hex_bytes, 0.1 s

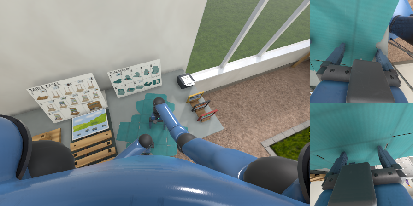R 19 867 294, -3 90 -44, 100 0 -7, 94. L -50 873 151, 0 100 3, -7 3 -100, 94. Base. Camera 886, 0 86 51, 100 0 0

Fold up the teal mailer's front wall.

8087FC8168008008000008028147E881F7FF801000800800800
